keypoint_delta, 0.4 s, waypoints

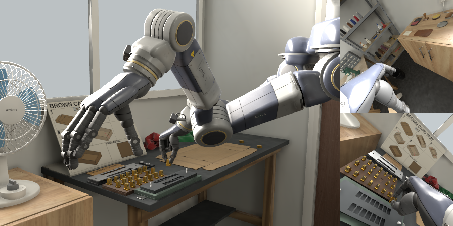R -1 325 1166, -2 100 1, -77 -2 64, 0, tips 15 36 124, 16 57 125, 6 44 66, -10 40 58, -21 40 53. L -106 143 541, 0 100 0, 85 0 52, 96, tips 15 12 123, 21 -106 124, 4 -106 125, -13 -107 122, -28 -104 102. Base. Camera 406, 0 13 99, 100 -1 0

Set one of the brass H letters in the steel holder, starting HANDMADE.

R528504501501500499501500499t501509498i502491497m500500497r499501499l500501499 L500500500
